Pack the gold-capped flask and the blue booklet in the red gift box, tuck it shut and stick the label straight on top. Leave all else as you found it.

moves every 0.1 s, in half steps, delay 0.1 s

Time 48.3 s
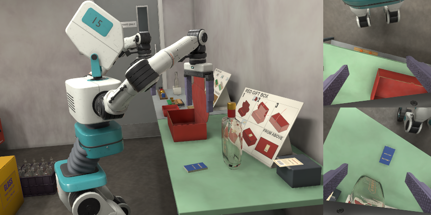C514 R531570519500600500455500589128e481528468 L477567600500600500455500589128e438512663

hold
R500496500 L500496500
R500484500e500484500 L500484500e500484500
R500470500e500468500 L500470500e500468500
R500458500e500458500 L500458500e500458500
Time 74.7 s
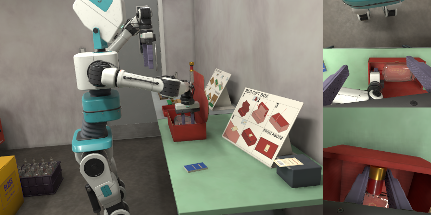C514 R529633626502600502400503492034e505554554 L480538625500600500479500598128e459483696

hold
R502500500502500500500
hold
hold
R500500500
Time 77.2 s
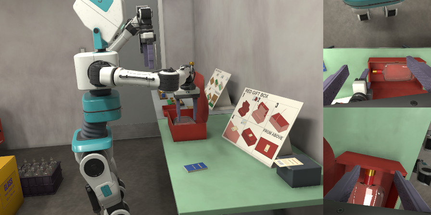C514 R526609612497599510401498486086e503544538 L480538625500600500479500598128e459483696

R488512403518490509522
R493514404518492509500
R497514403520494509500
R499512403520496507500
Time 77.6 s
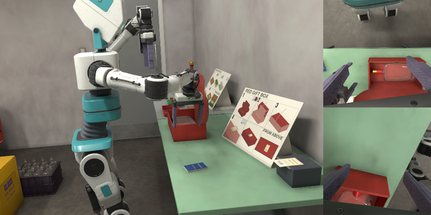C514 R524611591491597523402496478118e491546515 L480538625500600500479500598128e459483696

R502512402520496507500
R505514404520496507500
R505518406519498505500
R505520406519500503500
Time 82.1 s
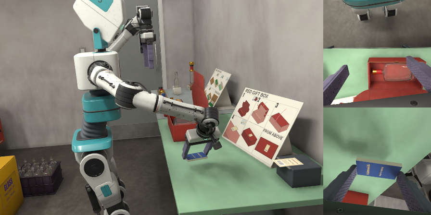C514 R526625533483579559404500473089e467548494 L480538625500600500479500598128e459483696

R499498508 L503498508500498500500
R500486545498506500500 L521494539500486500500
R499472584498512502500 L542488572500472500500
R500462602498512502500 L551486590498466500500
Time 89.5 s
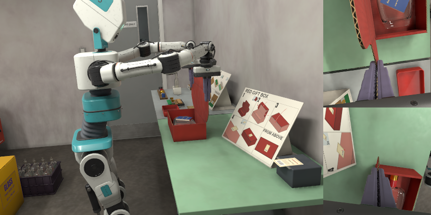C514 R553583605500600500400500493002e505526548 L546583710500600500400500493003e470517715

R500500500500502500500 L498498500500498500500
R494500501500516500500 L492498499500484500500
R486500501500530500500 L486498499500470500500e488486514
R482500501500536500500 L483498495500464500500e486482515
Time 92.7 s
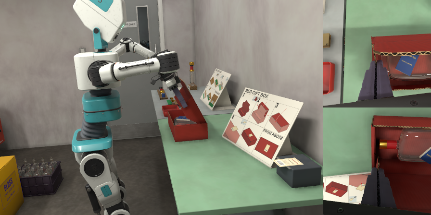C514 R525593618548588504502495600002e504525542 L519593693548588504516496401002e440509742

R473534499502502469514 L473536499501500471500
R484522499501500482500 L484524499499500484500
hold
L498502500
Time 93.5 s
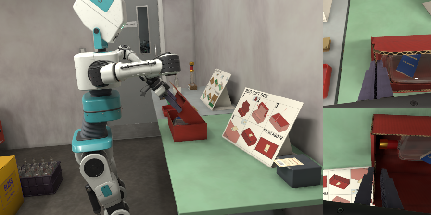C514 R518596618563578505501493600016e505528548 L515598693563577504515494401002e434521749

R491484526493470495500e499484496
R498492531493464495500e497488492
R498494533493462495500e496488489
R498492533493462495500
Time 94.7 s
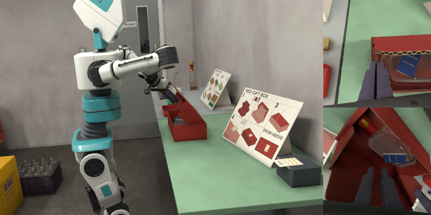C514 R514588638556571542431513571016e503520543 L515599693563577504515494401002e434521749

R492488532497466486500
R492486532497466486500
R490484532497466484500
R487478531497466482500e493480495
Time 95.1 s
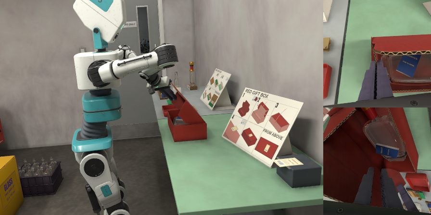C514 R512585645551566554417523551016e502519541 L515599693563577504515494401002e434521749

R483472530497466482500
R481466530498468480500
R479464530500470480500
R479464528500470480500
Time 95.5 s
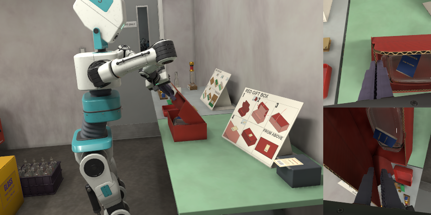C514 R508579651546560565411537528016e501514540 L515599693563577504515494401002e434521749

R479464528500468478500
R481462528500468478500
R485460527500470480512
R506452523500470478500e481464483
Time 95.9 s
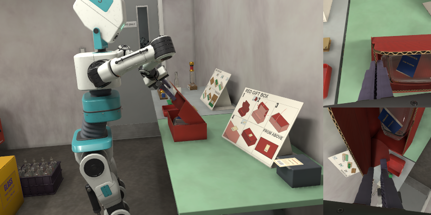C514 R503571657539554575414551507016e500510539 L515599693563577504515494401002e434521749

R527446515502472477500e475462476
R524464508502484487500e482476481
R509488503501494496500
hold
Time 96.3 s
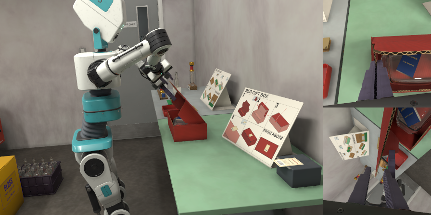C514 R507562660532549581421561494028e495503536 L515599693563577504515494401002e434521749

hold
hold
hold
R510514498500500500497
R520528498500500500494
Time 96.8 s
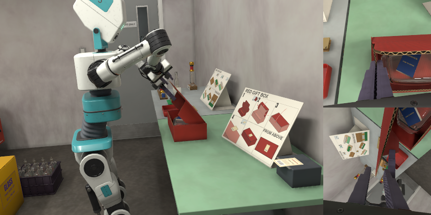C514 R507562660532548581422562494028e495504535 L515599693563577504515494401002e434521749

R526534499
R525530502
R514518501
hold
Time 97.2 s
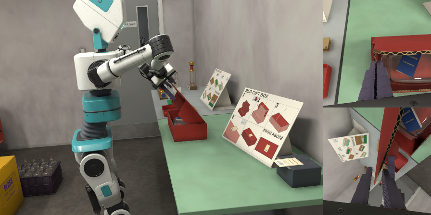C514 R511569660532548582422562494022e498510535 L515599693563577504515494401002e433521749

R500502500
R500502500500500500478
R500500500
hold
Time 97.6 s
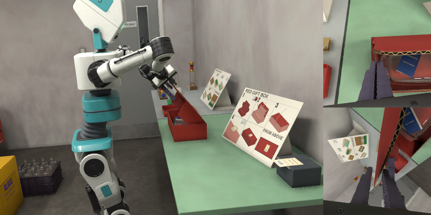C514 R512570660532548582422562494022e498511535 L515599693563577504515494401002e434521749

hold
L498502500498500502514
hold
hold
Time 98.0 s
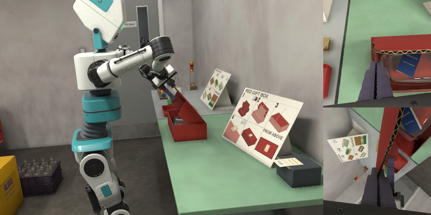C514 R512570660532548582421562494002e498511535 L515599693563577504515494401002e433521749

L500500500500500500500
R498502500500500498500 L500496498
R496506501501500484500 L487482496
R492508499501500469500 L476468500
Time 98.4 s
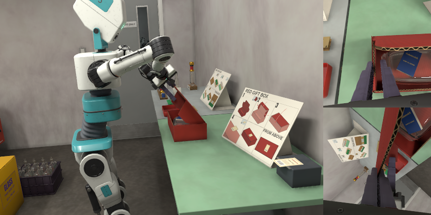C514 R512569660532548582422562494002e498511535 L515599693563578505515494401016e433521749

R492510499502500465500 L481472528498500502500
R496512501501500463500 L496486558497500507496e437520524
R498512500503500461500 L523490549493502516500
R500512500503500459500e513548518 L547486524488506523493
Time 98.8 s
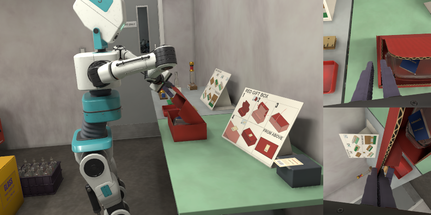C514 R510571660543538582439579495002e502521536 L511593699561579504515493401016e424522753

R502512502503500459500e513546518 L560480505487508527500
R504512501503500461500e510546521 L557478502487508529500
R502514502503500461500 L555478502487508527500
R504514501503500459500 L555480500487508527492
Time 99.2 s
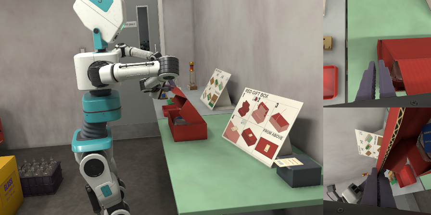C514 R510574660551522583464593497002e504531540 L523590702545589493512486402008e431517749

R506514501503500459500 L555484492487508527500
R509514503503498461500 L551490477487508527500
R509516503503498461500e501534518 L540506450486506523500
R509516503503500461500e501536516 L529520426489504520500
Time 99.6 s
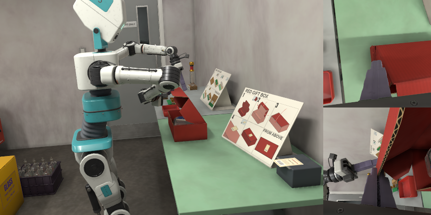C514 R511577660555505583492600499002e505542543 L534586700524595481509478403000e448516740

R511514502503500461500e492552503 L521526417491504518500
R514514501503500461500e489556494 L521526413491506516500
R514514501503500461500e486554492 L519528415491504516500
R514514501503500461500e487548498 L519528413493504518500
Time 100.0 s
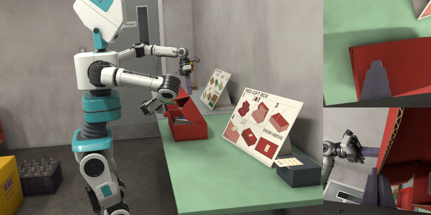C514 R513581660554487583521598502002e504552545 L540591682509596472509471405000e463520727

R516514501503500461500 L519526413493504516500
R516512501502500465518e492530510 L518526419493504516500
R508506501500500478500 L509516452494502509500
R502502500 L503504481
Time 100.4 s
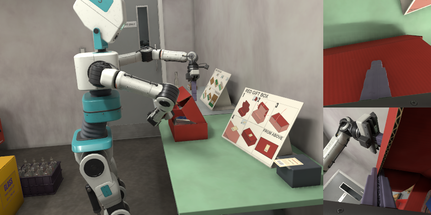C514 R516584661548471583547588504002e501561545 L544597664495594466510467406000e475527709

hold
hold
hold
R502504500501500504500
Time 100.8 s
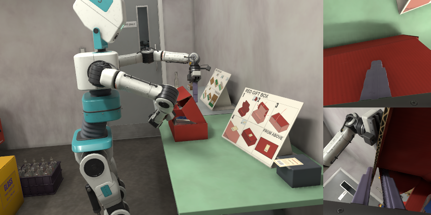C514 R516584661547469583550586504020e501562546 L544598662495594465510466407000e476528707

R504514499499500516500 L498502500500500498500
R506524501498502531508 L494502501501500496500
R504524499497502539500 L494504501501500496500
R502522500495500542515 L492506501501502496500
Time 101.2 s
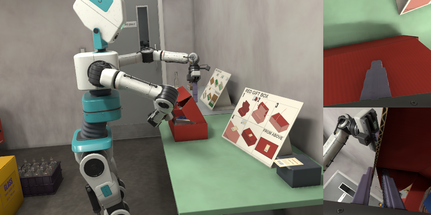C514 R517586661550475583540592504021e501562545 L544597662497594465510466407000e475527709

R502520500495500542500e504482487 L494506501501500496500
R502520500497500539525e504482491 L492504499501500494500
R500520500497500539500e503484491 L490504502501502494500
R496520499497502539508e502486489 L488508502501502492500
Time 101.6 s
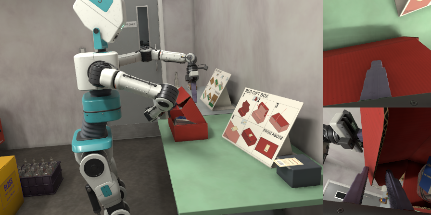C514 R516590661555492583512599501046e501559542 L543598662502594466508466406000e473526713

R492524499495502542500e501488494 L488510500500500490500
R489528498495502542509e503484493 L484512499502500487500
R486528499497500541500 L482510499501500486500
R483530497497502541508 L480514500501502484500
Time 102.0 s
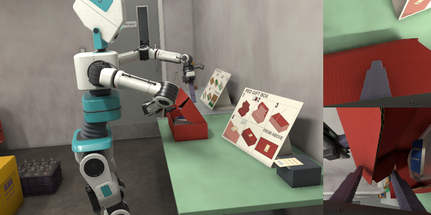C514 R513595660554510583483599499064e501557540 L542598662512594467504466406000e469523720

R481532497495502540500 L480516500503502481500
R479536498495502540500 L482514499503500481500
R477540498497502539500e502494502 L482516499500500490500
R479546496496502535500e502496502 L480522500
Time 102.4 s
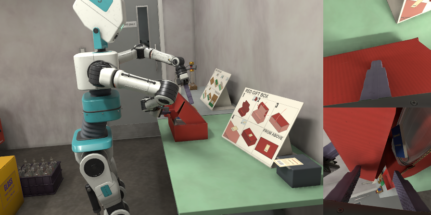C514 R508601660548527583456590497072e501555539 L539600661526591468499467406000e463521727

R483548497496502523500 L480526500500502502500
R489548496497502509503 L482528499
R493548497498502502503 L484528501
R498548498 L484528501
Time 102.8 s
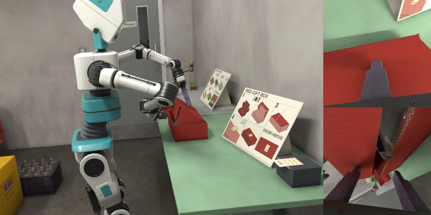C514 R502610660543536583442581495072e500558539 L535603661528590467498466406000e461521729

R498542498500502502500 L488526500
R496536499 L490524502
R500522498e499508506 L490526502
R501506496e503496504 L492528501e504502497
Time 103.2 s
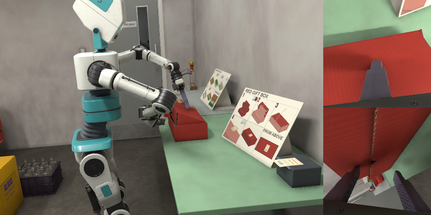C514 R500618660543535583442581495074e498566540 L533607661528590467498466406000e461523730

R489486484 L492534501
R474470468 L490544502503500504500
R466458457 L494544503
R470452457 L498534502
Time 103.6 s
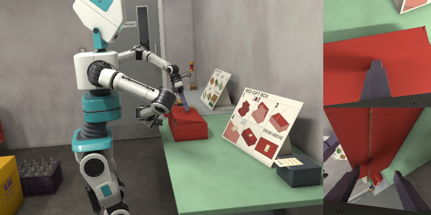C514 R496617656544536582441581496075e498564537 L532612661527591467498467406000e461524730

R483468473 L500526502
L502522502
L503516504
hold
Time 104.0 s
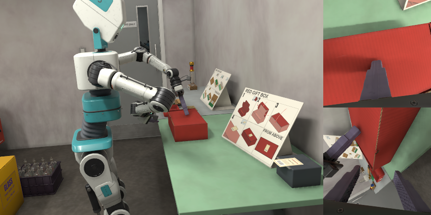C514 R492610650544536582442581496075e496562531 L531616661527591467498467406000e462526729

R500500500
hold
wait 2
R533484472496502503500e501456471 L502466502
R563468442492506503479 L506426501504500501500
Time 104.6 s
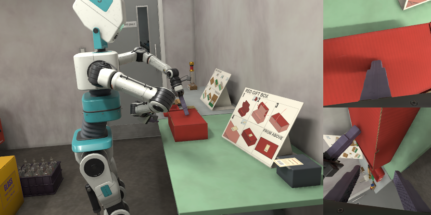C514 R492610650544536582442581496075e496562531 L531616661527591467498467406000e462526729

R572460428492508503500 L516428489512498510500
R570464424491508504460 L522462478522496520500
R573470424491510504460e460424428 L529482470529496525500
R573474424491510504460e454436439 L530486472531496525500
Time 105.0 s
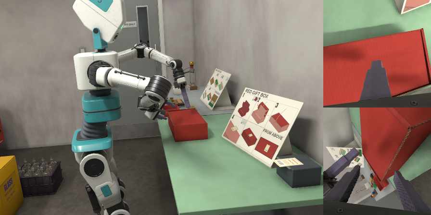C514 R506602635547542578439579494075e492545516 L534604659520595476502475403000e466519722

R571476420490510502464e443456435 L530482472529496523500
R568482416490512502500 L526482473526496522500
R567490413488512502500e438482448 L515490483517498513500
R565498411488512502500e439498456 L505498495
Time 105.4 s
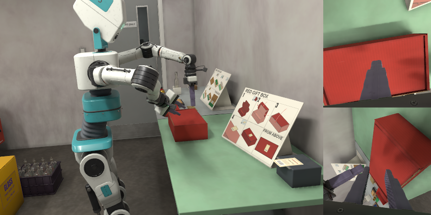C514 R522597618552548571437577493035e480534502 L540600652502600497507497400000e478519696

R561502412488514500500e445504463
R561508410486516501500e454504470
R560512406486516501500e459506477
R558514404488514500500
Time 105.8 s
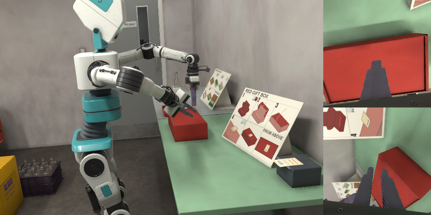C514 R536598598558555560435576493018e468534493 L541600652500600500507500400000e479519692

R558514406488514500500
R558512406488514500500
R556514406488514500500
R556514404490512500500
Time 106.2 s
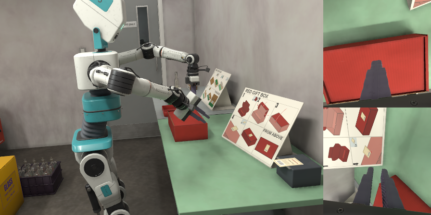C514 R549600578563560549434575493018e461534490 L541600652500600500507500400000e479519692

R556514404490512500500e491506496
R556512404490512500500e495506497
R554512405490512500500e500502500
R553512403490510500500e504500501
